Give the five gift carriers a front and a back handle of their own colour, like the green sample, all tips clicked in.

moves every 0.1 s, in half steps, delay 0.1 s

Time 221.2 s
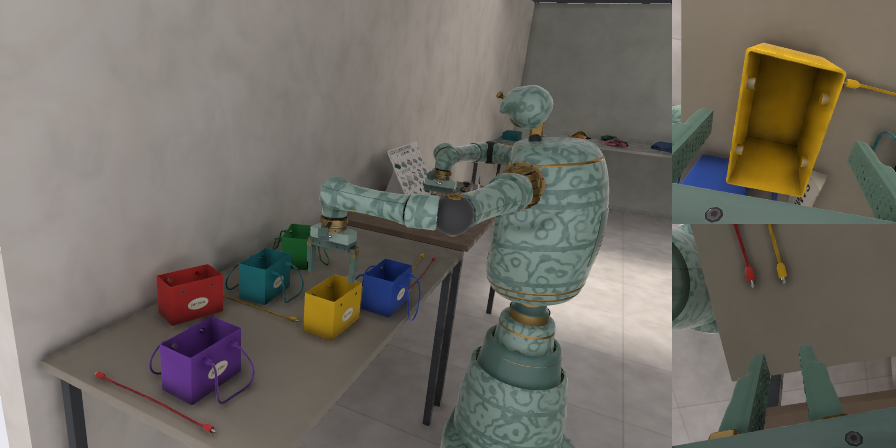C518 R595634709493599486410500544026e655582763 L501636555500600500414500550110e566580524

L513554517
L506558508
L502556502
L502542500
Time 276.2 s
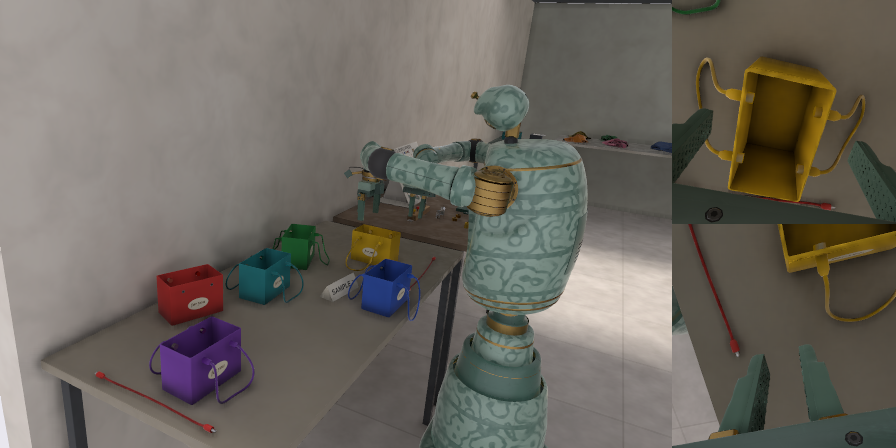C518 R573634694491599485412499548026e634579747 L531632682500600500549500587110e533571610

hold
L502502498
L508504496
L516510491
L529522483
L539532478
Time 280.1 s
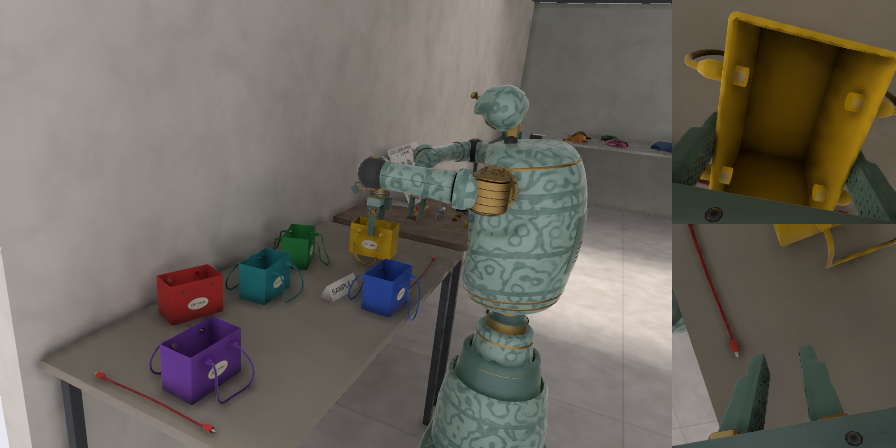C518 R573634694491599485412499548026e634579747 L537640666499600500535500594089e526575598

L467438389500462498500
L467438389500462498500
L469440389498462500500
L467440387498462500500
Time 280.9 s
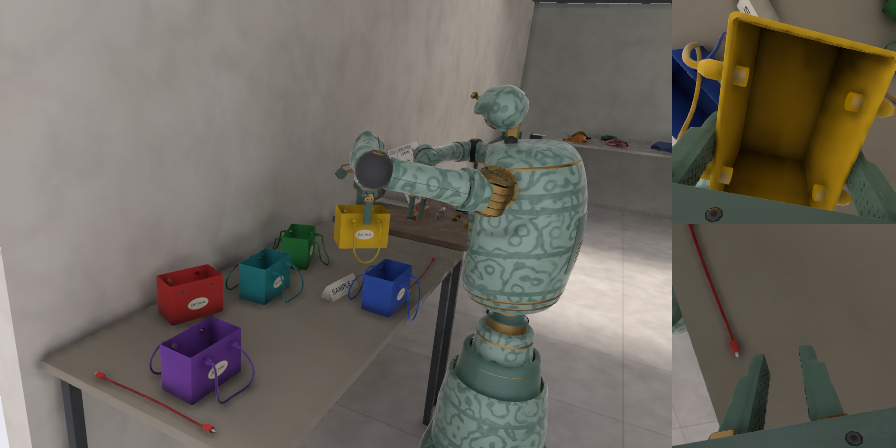C518 R573634694491599485412499548026e634579747 L521614617500600501478499597089e522562547

L462486376498462500500
L462502374498462500500
L462518376500462500500
L464536380500462500500
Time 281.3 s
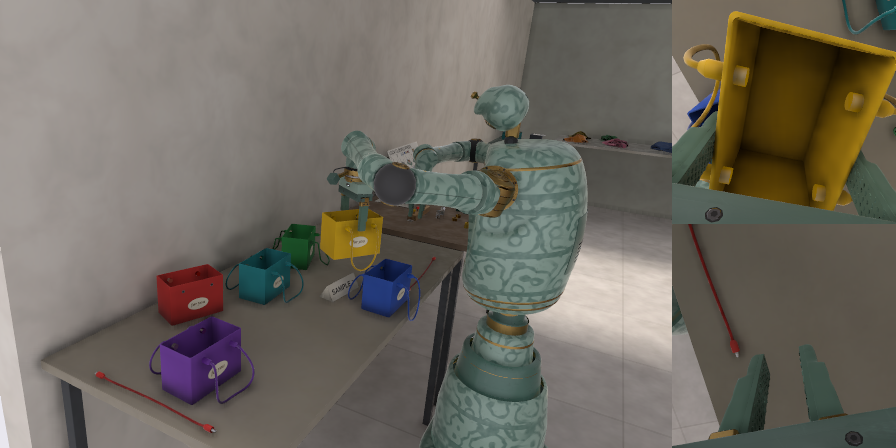C518 R573634694491599485412499548026e634579747 L513612589499600500451499587089e531564523

L466554385498462500500
L469576395498462500500
L474592411498462500500
L481608435498462500500
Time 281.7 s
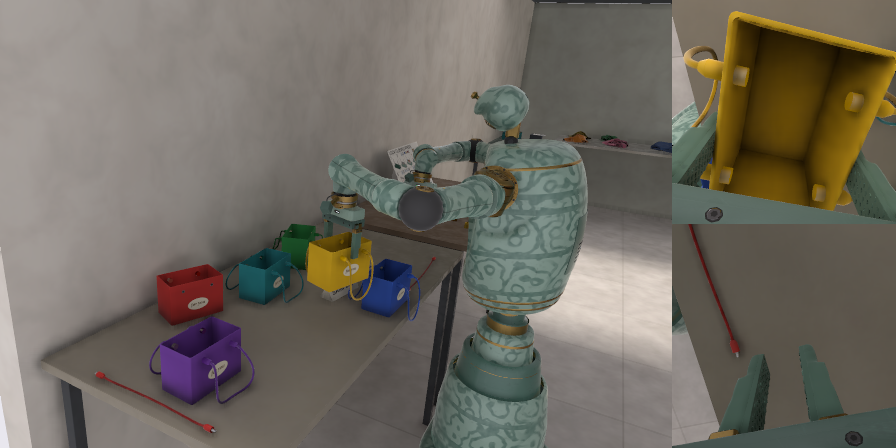C518 R573634694491599485412499548026e634579747 L505626566500600501428499569089e544573506

L488614457498466500500
L495596476498476500500
L498574490500488500500
L500548498500496502500
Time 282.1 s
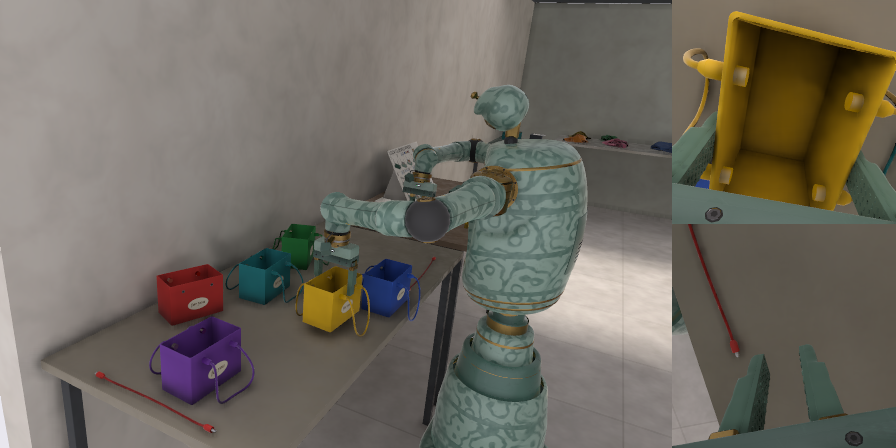C518 R573634694491599485412499548026e634579747 L503648558500600500415500552089e548577503

L502524500
L502510500
hold
hold
hold
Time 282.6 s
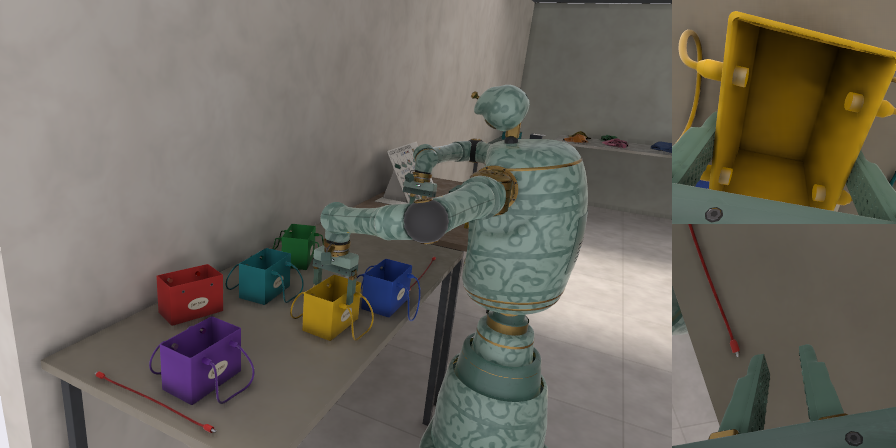C518 R573634694491599485412499548026e634579747 L502652558499600500414499551089e547578504

hold
hold
L502506498500500500521
hold
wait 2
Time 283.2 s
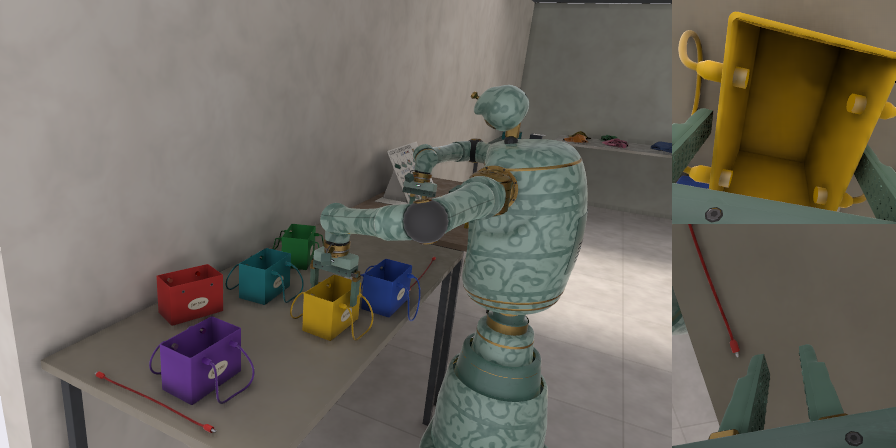C518 R573634694491599485412499548026e634579747 L503652558500600500414500551110e547579504

L500498500
L500488500
L500474500
L502460500
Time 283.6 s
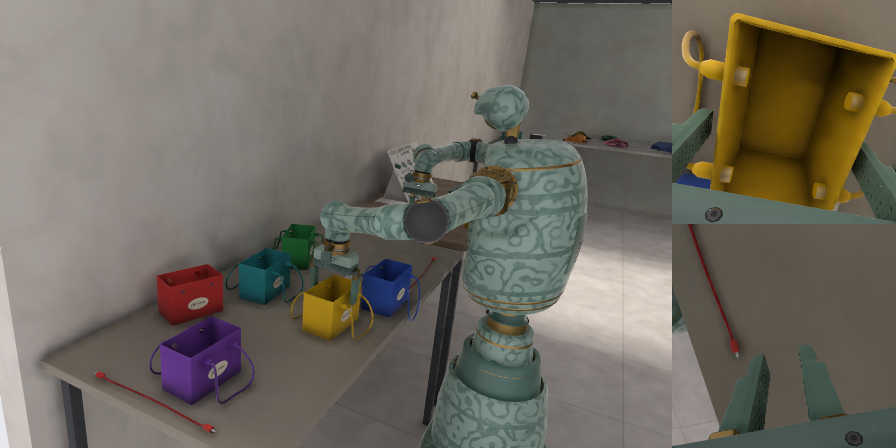C518 R573634694491599485412499548026e634579747 L503650558499600500414499551110e547578504

L502454500500502500500
L498464500500514498500
L494478496500532498500
L486482491500556500500
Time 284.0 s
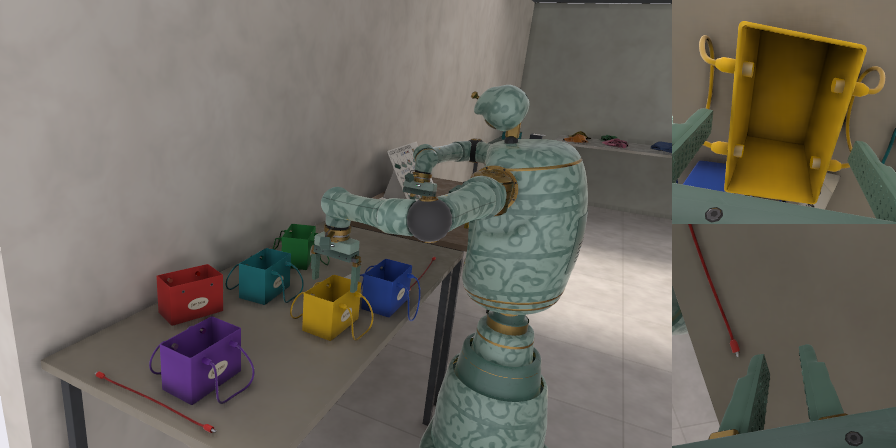C518 R573634694491599485412499548026e634579747 L502642558500600500417500555110e549577503

L477482483500574500500
L473484479500584500500
L469488477500590500500e494492502
L467490478500592500500e492490504
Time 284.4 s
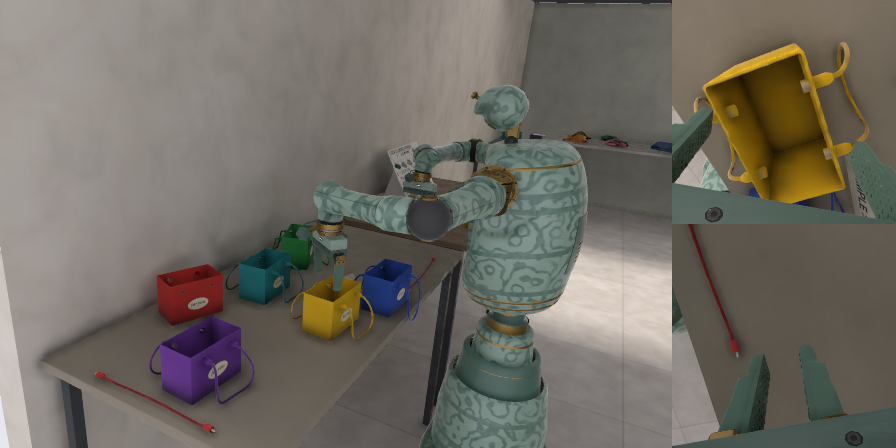C518 R573634694491599485412499548026e634579747 L497637554500600500463500593110e548577503

L467490478500594500500e492492506
L467492478500592500500e492494504
L465492476500592502500
L465494476500592502500
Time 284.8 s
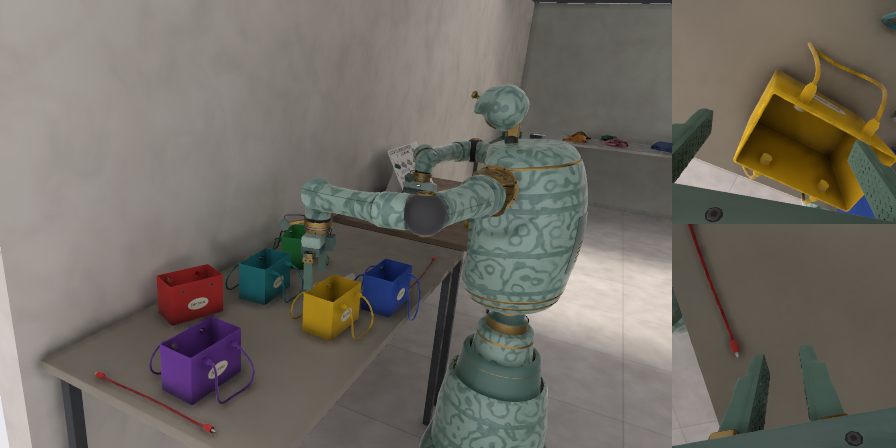C518 R573634694491599485412499548026e634579747 L490635550500600500525500597110e546575504

L467494476500592500500
L467494476500594500500
L467496476500594502500
L465496476500594502500
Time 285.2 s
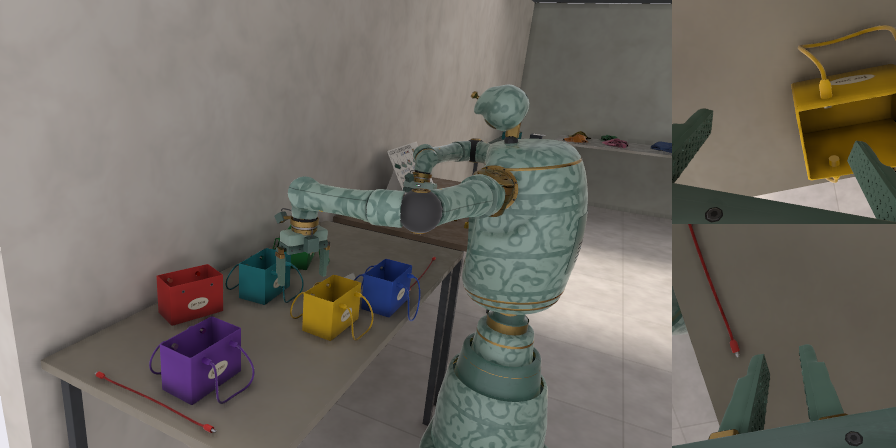C518 R573634694491599485412499548026e634579747 L481633544500600500587500549110e544574507

L465496476498590500500
L469496479498582500500e483490517
L475498481500572500500e489488513
L481498487500552502500
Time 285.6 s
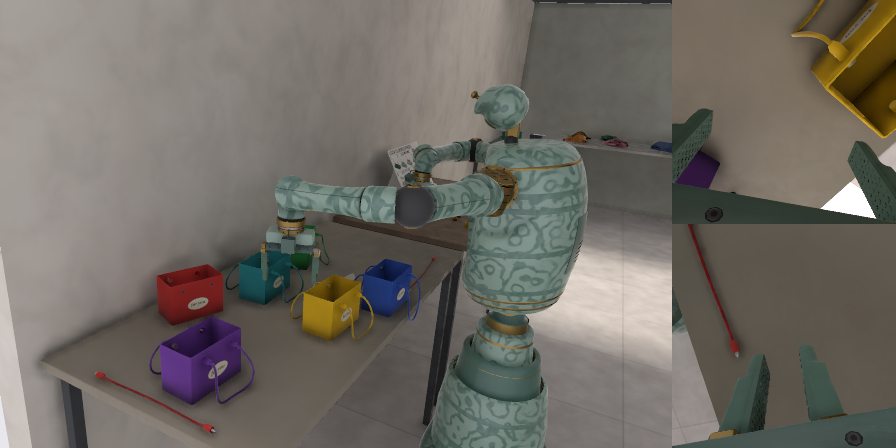C518 R573634694491599485412499548026e634579747 L474632539500600500599500486110e541573510

L490500490500530502500
L496500496500514500500
hold
hold
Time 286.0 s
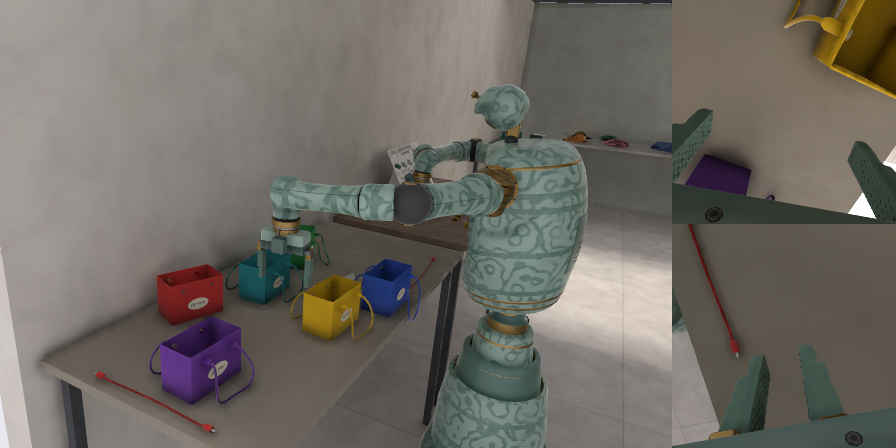C518 R573634694491599485412499548026e634579747 L471632537500600500594500465110e539572511

hold
B500502498
B499507493
B499514487
B498521480
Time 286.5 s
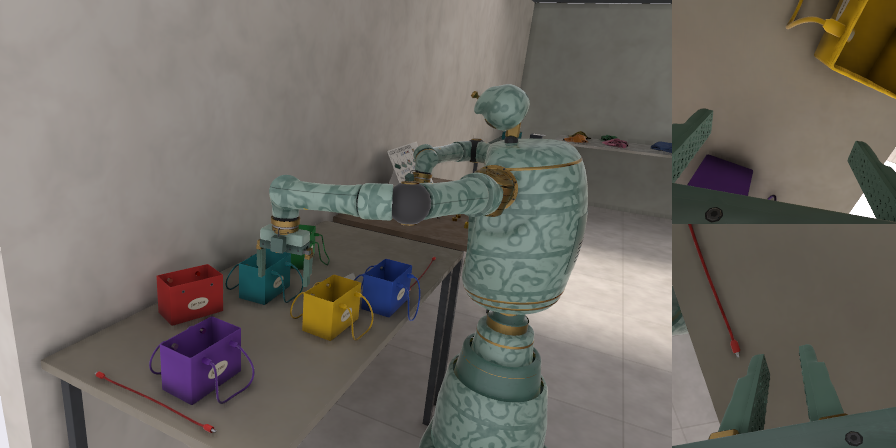C518 R573634693491599485413499549026e635579746 L470632538500600500594500465110e538572511

B498528473
B497534467
B497539462
B497543458
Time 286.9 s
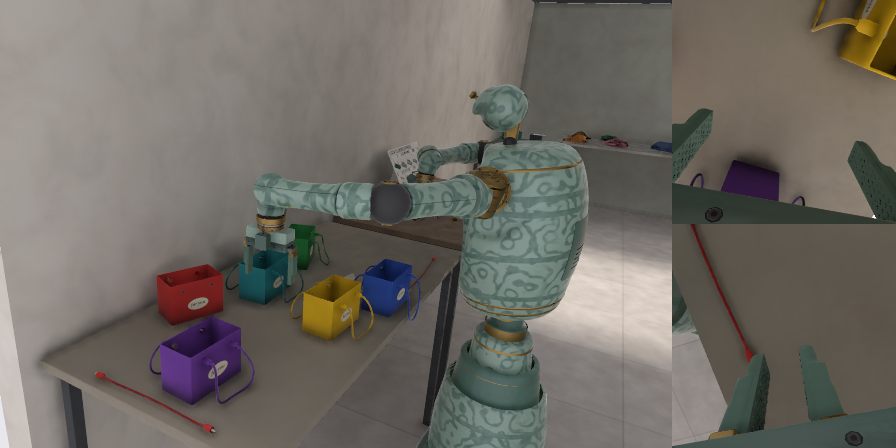C518 R575634688490599486417499555026e641579735 L460632541500600500590500457110e525571509

B497547454
B497549452
B497550451
B497551450
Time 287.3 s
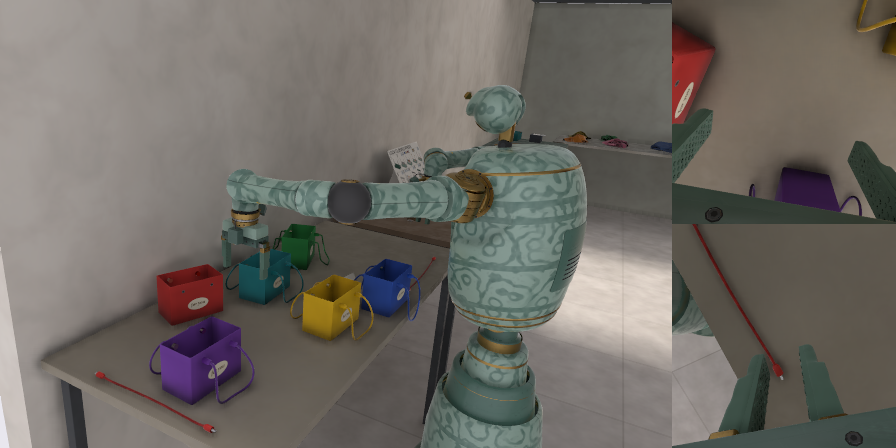C518 R578634679488599488424499565026e650579715 L446632547500600500585500447110e504571507

B497550451
B497547454
B497545456
B497540461
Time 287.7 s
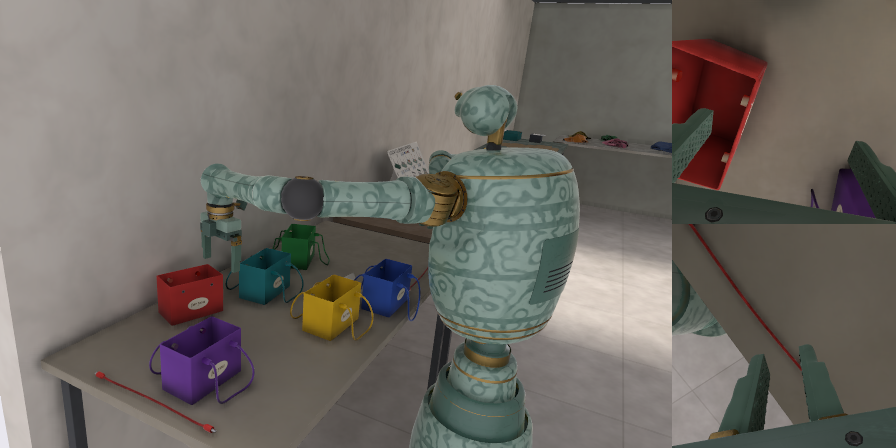C518 R579634666486599490436499577026e656579693 L427632558500600500574500433110e480571509

B498535466
B498530471
B498524477
B498517484
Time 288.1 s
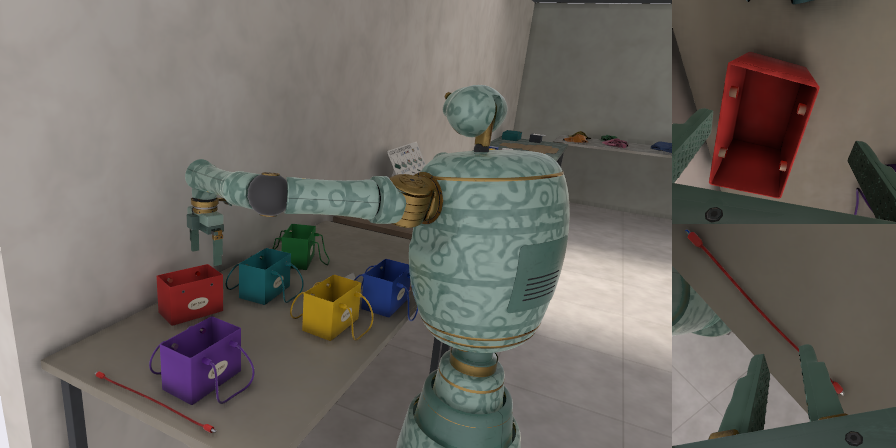C518 R579634658485599491445499584026e658579676 L415632568500600500567500425110e463571513

B499509491
hold
hold
hold
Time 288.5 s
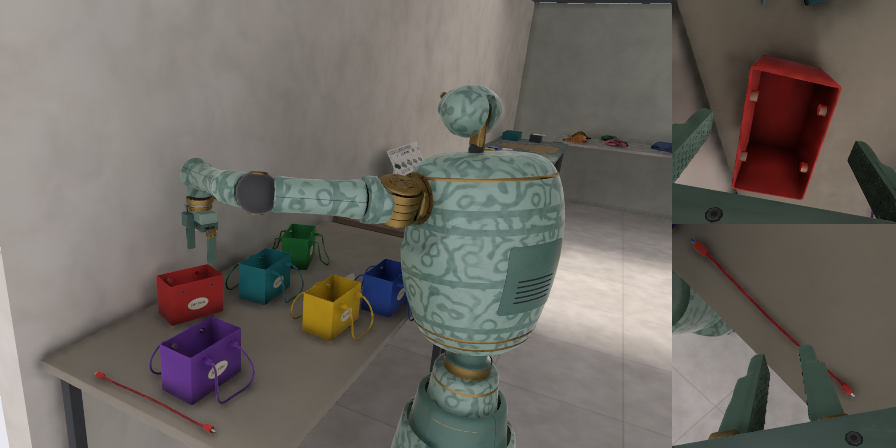C518 R578634655485599492448499585026e658579671 L412632571500600500564500423110e458571514

hold
L494506492
L489512486
L479524477
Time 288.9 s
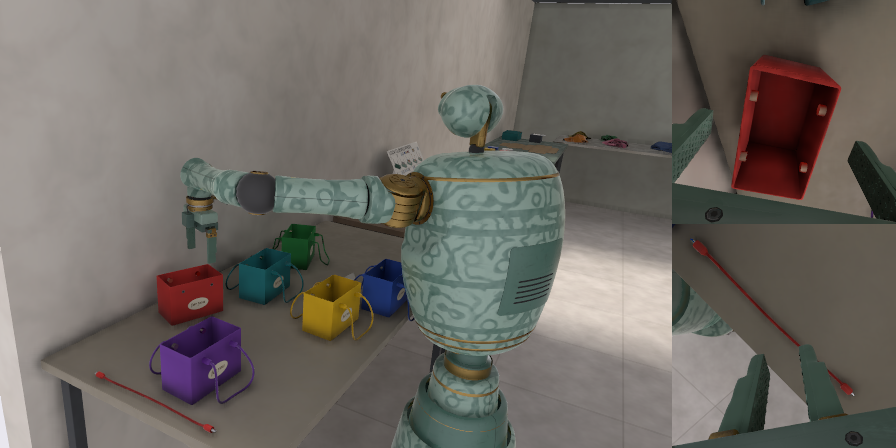C518 R579634656485599492448499585026e658579671 L412632570500600500564500423110e458572514

L470536469
L475546473500498500500
L483554483
L492558492
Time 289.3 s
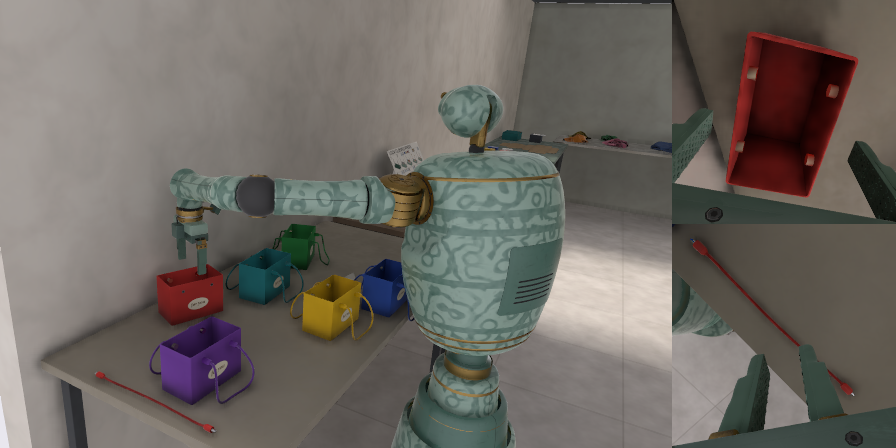C518 R579634656485599492448499585026e658579671 L407639565500600500565500424110e458574515

L498558496
L500544498
L502526500
L502512500
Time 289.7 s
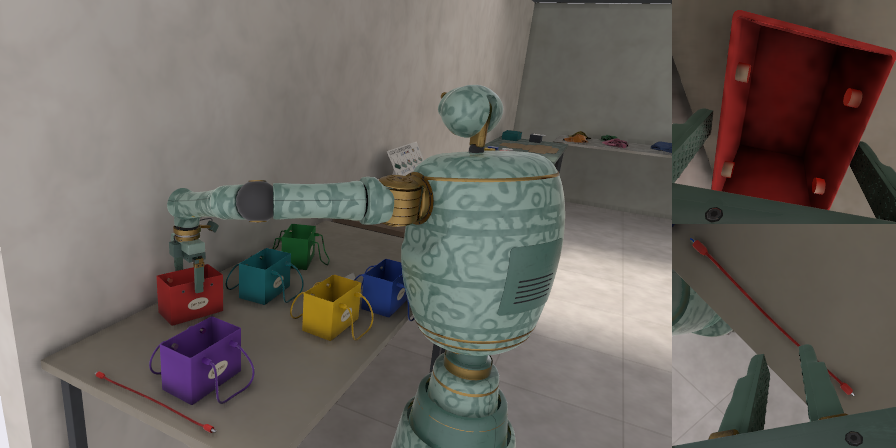C518 R579634656485599492448499585026e658579671 L405651564500600500565500424110e458577517

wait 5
L500500500
hold
hold
hold
L500502500500500500497
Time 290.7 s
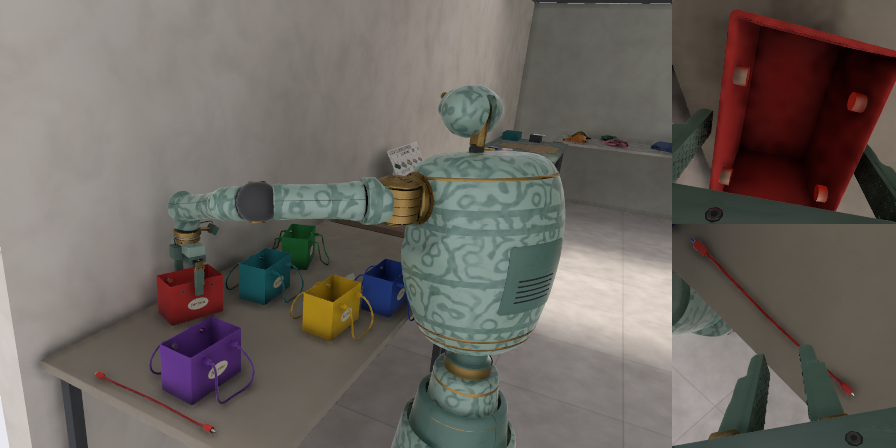C518 R579634656485599492448499585026e658579671 L406652564500600500565500424110e458578517

hold
L502502500500500500497
hold
L500500498500500500497
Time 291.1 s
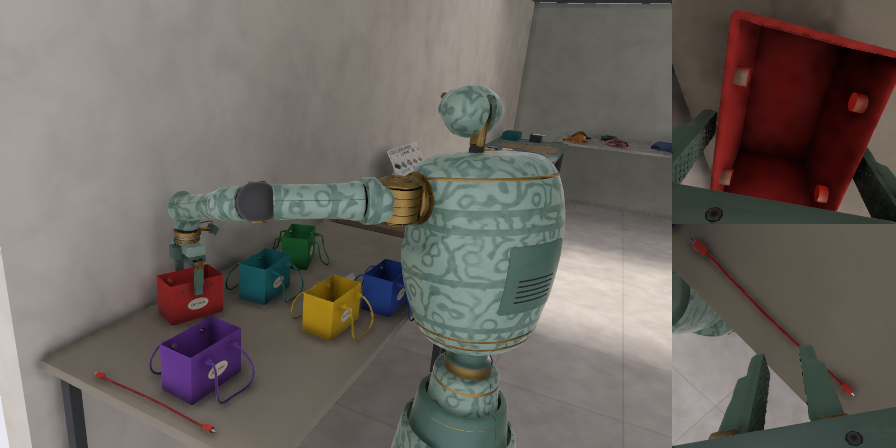C518 R579634656485599492448499585026e658579671 L406652564500600500565500424104e458578517

hold
L500502500500500500497
hold
L500502500500500500497
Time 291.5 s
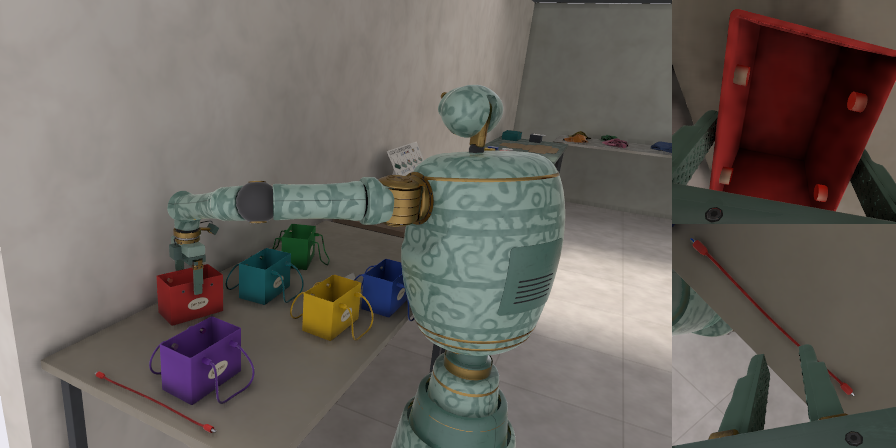C518 R579634656485599492448499585026e658579671 L405652564500600500565500424098e457578517

hold
L502502500500500500497
hold
L500502498500500500497
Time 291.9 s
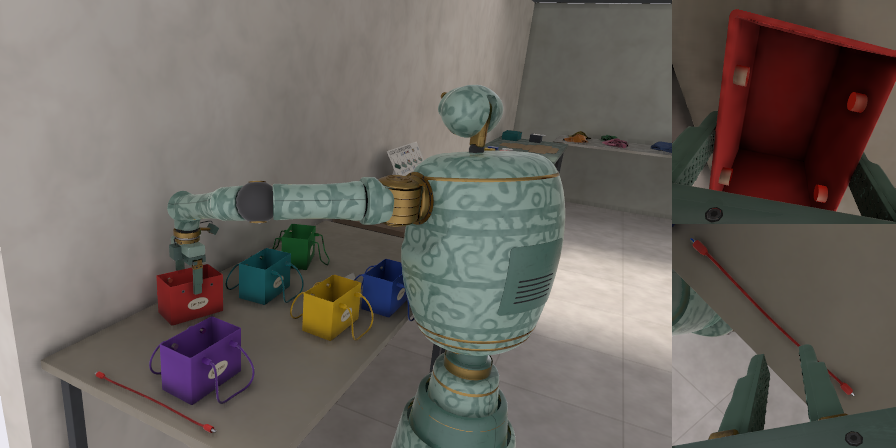C518 R579634656485599492448499585026e658579671 L406652564500600500565500424092e457578518

hold
L500500500500500500497
hold
L502494500
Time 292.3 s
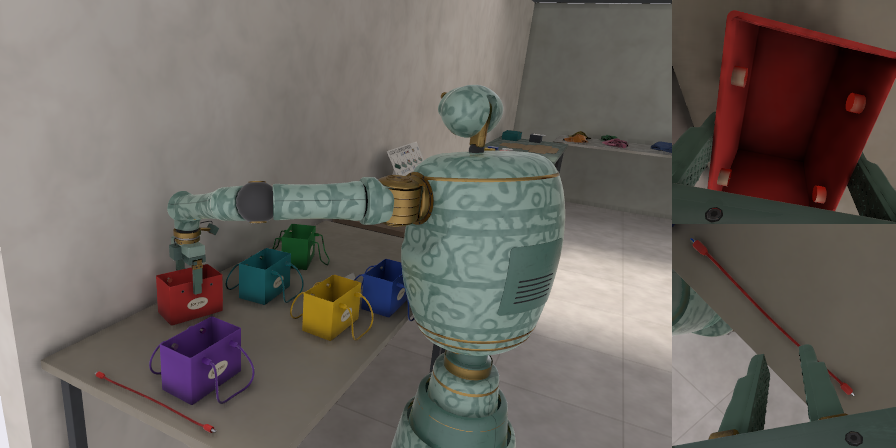C518 R579634656485599492448499585026e658579671 L405653564500600500565500424090e457578518

L502480500
L502454500
L506424502
L516404509500496500500
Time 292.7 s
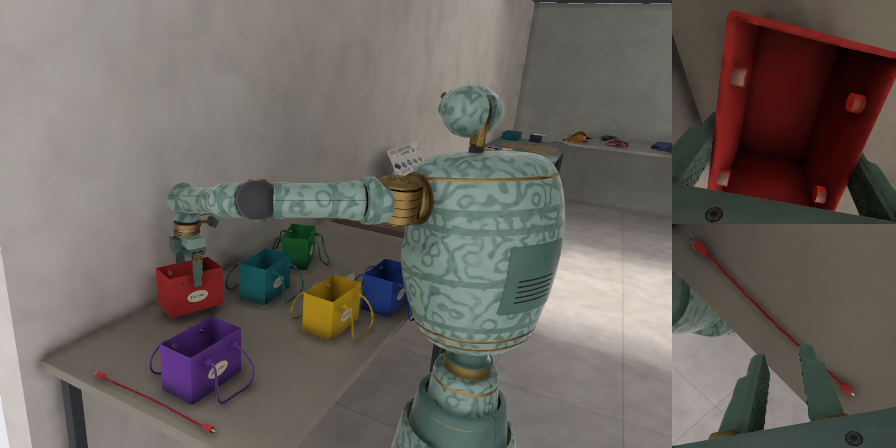C518 R578634656485599492448499585026e658579671 L406645564500600500565500424090e458576516

L533392518500490500500
L554398533500486500500
L576418546500480500500
L595444557500474498500
